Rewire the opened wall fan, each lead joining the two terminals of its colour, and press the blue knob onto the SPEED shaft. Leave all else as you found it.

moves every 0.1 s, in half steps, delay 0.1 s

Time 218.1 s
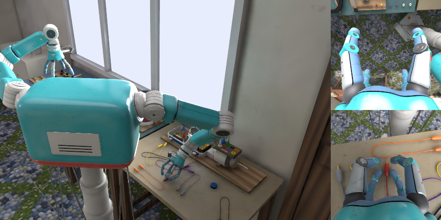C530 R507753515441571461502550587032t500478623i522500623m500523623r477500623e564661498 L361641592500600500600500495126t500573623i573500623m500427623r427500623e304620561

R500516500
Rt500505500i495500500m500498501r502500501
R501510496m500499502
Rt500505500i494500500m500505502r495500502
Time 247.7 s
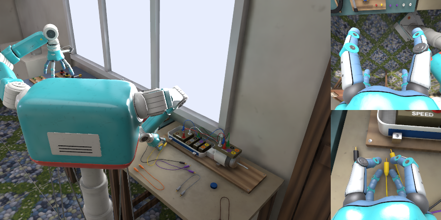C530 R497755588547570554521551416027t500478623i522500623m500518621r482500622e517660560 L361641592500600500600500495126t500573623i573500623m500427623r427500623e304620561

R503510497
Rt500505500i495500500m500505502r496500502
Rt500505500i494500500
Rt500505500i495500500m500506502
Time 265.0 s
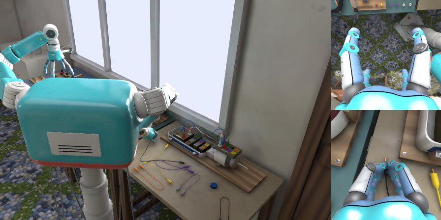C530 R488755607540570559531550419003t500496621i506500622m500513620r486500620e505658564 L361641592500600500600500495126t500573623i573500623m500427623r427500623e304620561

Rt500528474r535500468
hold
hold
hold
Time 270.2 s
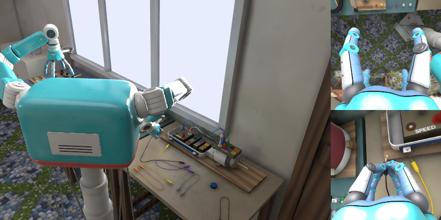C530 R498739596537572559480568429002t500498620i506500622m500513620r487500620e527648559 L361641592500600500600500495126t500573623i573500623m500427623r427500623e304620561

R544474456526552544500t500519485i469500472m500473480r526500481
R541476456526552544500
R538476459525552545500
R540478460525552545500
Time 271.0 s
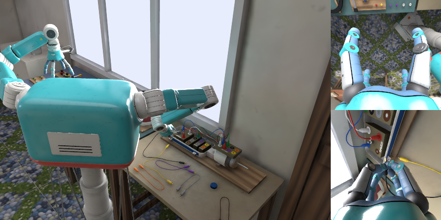C530 R515730579534574558409542500002t500498620i506500622m500513620r487500620e554648535 L361641592500600500600500495126t500573623i573500623m500427623r427500623e304620561

R546482468523552544500
R549482474522552545500
R554484481522552545500
R556486490523552544500
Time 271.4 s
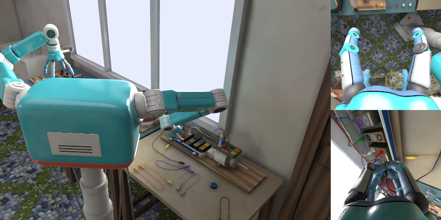C530 R526727573532575558409508540002t500498620i506500622m500513620r487500620e563643521 L361641592500600500600500495126t500573623i573500623m500427623r427500623e304620561

R559492506522554545500e521472455
R562498520522554545500e515472468
R563504534522554545500
R561512540520552544500
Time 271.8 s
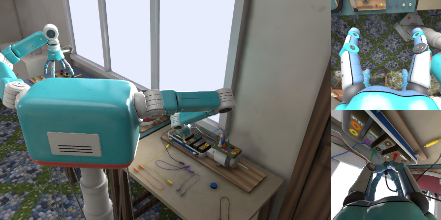C530 R539727577530576558434472570002t500498620i506500622m500513620r487500620e566638513 L361641592500600500600500495126t500573623i573500623m500427623r427500623e304620561

R552526547517546538500
R542538549514536530500
R529536543508522518500
R516522530
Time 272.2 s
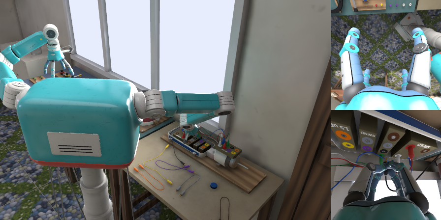C530 R548734587528576558463452580002t500498620i506500622m500513620r487500620e565644514 L361641592500600500600500495126t500573623i573500623m500427623r427500623e304620561

R507508514
R502500504
R500498500500500500500
hold
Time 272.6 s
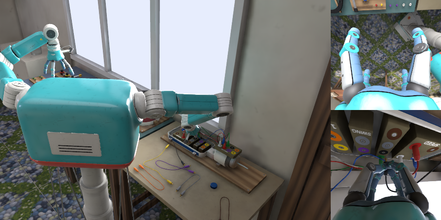C530 R549735589529576558464452580002t500498620i506500622m500513620r487500620e564645515 L361641592500600500600500495126t500573623i573500623m500427623r427500623e304620561

hold
hold
hold
hold
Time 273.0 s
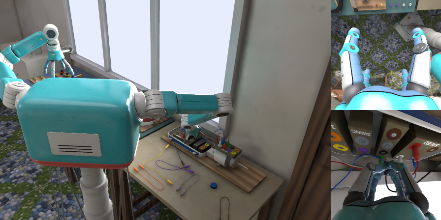C530 R549735589528576558464452580002t500498620i506500622m500513620r487500620e564645515 L361641592500600500600500495126t500573623i573500623m500427623r427500623e304620561

hold
R501496498
R503498497500498500500
R504502493497496497500
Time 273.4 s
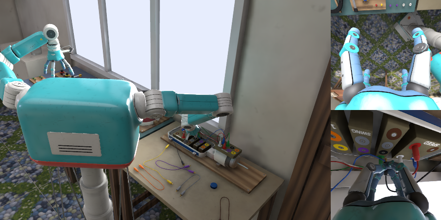C530 R549735589528576558464452580002t500498620i506500622m500513620r487500620e565645515 L361641592500600500600500495126t500573623i573500623m500427623r427500623e304620561

R505504491494494498500
R504504493
R502504494498498499500
R501508496498498499500
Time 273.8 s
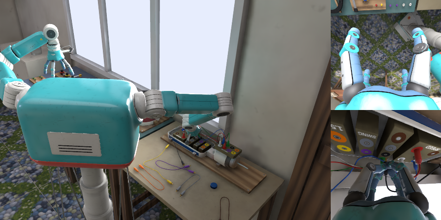C530 R550737588528577557461455580002t500498620i506500622m500513620r487500620e565645515 L361641592500600500600500495126t500573623i573500623m500427623r427500623e304620561

R501508498
R500508500
R498508499
R498508499
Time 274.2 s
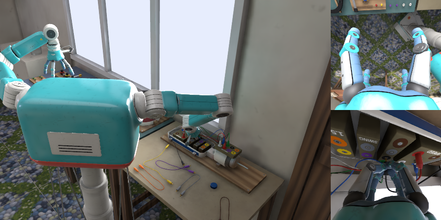C530 R550739588527578557460456580002t500498620i506500622m500513620r487500620e564646515 L361641592500600500600500495126t500573623i573500623m500427623r427500623e304620561

R500506497
R500506497t500522482i465500466m500470476r530500476
Rt500524479i463500461m500467472r533500472
Rt500526475i461500455m500464466r535500467
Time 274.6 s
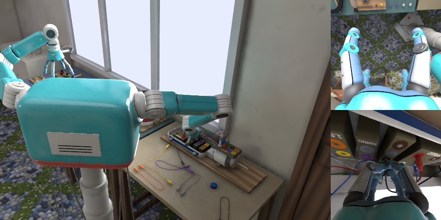C530 R550739588528577557460455580002t500498620i506500622m500513620r487500620e564647515 L361641592500600500600500495126t500573623i573500623m500427623r427500623e304620561

hold
hold
R500502497503500500500
R498502496504502498500
R500506497
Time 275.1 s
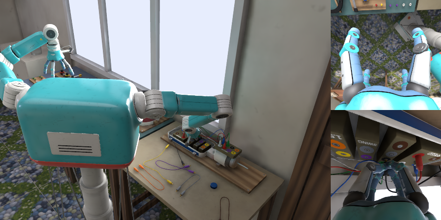C530 R550739588528576558460454579002t500498620i506500622m500513620r487500620e564648515 L361641592500600500600500495126t500573623i573500623m500427623r427500623e304620561

R500510497
R500516497500500500500
R500520497
R500524497
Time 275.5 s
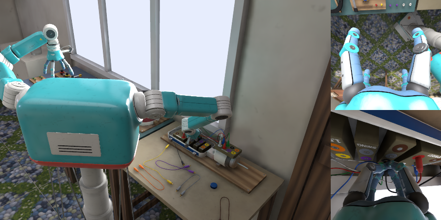C530 R550741588529575559460453579002t500498620i506500622m500513620r487500620e564649515 L361641592501600500600499495126t500573623i573500623m500427623r427500623e304620561

R500524500
R500522497t500526476
R500526497
hold
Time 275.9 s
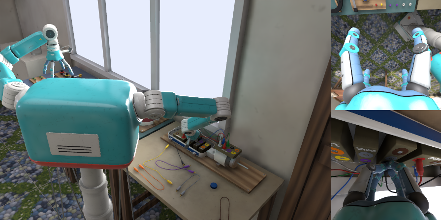C530 R550742588530574560459453578002t500498620i506500622m500513620r487500620e563650515 L361641591501600501600499495126t500573623i573500623m500427623r427500623e304620561

hold
hold
R500514497
R500502497
R500496497
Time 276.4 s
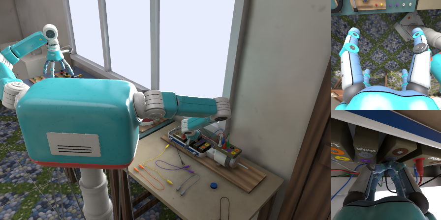C530 R550741588529575559460454579002t500498620i506500622m500513620r487500620e564650515 L361641592500600500600500495126t500573623i573500623m500427623r427500623e304620561

R500494497e502488504
R500492497
Rt500524479i463500460m500466470r533500471
R501496498t500516486i471500473m500473480r526500480
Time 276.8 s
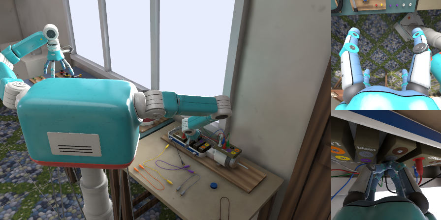C530 R550741588529576558460454579002t500498620i506500622m500513620r487500620e564648516 L361641592500600500600500495126t500573623i573500623m500427623r427500623e304620561

Rt500498498i493500492m500489495r510500495
Rt500485503i511500500m500504502r496500502
Rt500484503i512500501m500506503r494500503
Ri511500502m500506503r494500503
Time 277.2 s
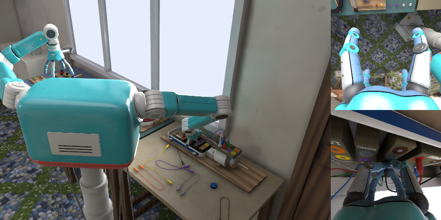C530 R550741588529576559460454579016t500487622i512500621m500516622r484500622e564648515 L361641592500600500600500495126t500573623i573500623m500427623r427500623e304620561

R500498500m500505502r495500502
Rt500497501r498500501
Rt500497502m500500499
Ri502500501m500499500r501500500
R498498496t500497502
R495488488t500496502i502500501m500499500
